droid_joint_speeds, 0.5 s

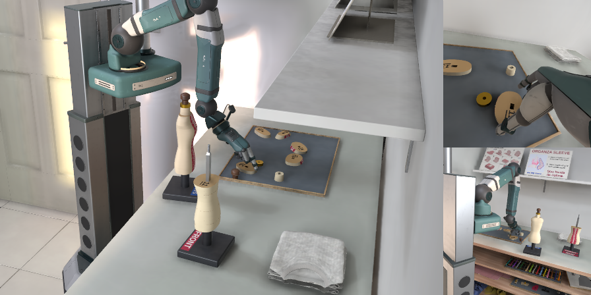R joints -14 55 128 -46 36, 508 143 39, 11 39 -91, 97 -25 1, 62, tips 15 -6 125, 15 99 126, 6 44 75. Torso joints 730. Base. Camera 1542 -1178 861, -60 68 -42, 74 67 3

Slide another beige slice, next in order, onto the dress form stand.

[-0.02, -0.02, -0.10, 0.25, -0.44, 0.35, 0.000, 0.000, 0.000, 0.000, 0.000, 0.000, 0.000, 0.000, 0.000, 0.000, 0.000, 0.000, 0.000]
